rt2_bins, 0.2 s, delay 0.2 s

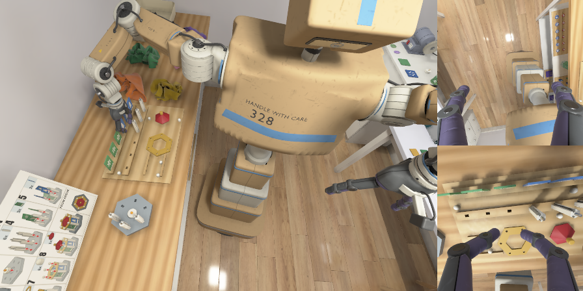R 54 -606 167, 1 0 -100, -100 -2 -1, 32, tips 0 -24 146, 0 24 147. L 294 183 533, 0 0 -100, 0 -100 0, 126, tips 0 75 146, 0 -74 147. Base. Camera 506 -143 972, -50 -4 -86, -23 97 8

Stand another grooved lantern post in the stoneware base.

0 114 125 112 128 129 136 190 128 128 128 128 128 128 128 128 128 128 128 128 0 128 128 128 128 128 128 128 128 128
